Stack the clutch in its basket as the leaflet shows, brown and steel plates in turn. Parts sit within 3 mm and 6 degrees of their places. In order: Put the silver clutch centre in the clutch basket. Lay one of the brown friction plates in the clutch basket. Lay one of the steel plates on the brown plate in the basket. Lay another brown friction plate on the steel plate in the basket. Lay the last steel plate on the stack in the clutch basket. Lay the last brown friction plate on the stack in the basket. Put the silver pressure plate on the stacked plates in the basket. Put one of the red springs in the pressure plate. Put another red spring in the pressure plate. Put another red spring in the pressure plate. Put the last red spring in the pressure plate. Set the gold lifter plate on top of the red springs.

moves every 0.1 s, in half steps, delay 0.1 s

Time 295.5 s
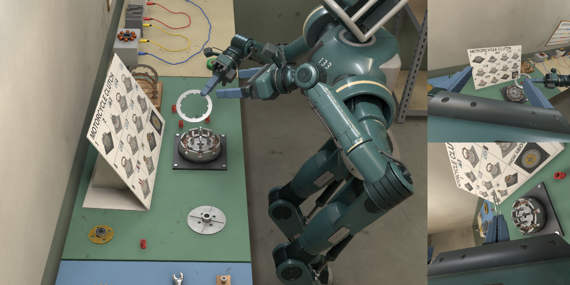C538 R502758635446540426504589545001e572774726 L519697566416537540546508589110e605708489

R519580462468500489500
R518576481472502489500
R513562494478502491500e546506507
R506540500487500495500
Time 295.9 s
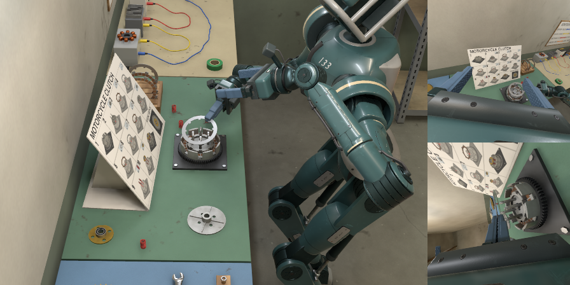C538 R506775628448526419512596524001e587784720 L519697566416537540546508589110e605708489

R503522503
hold
R500502500500500500500
hold
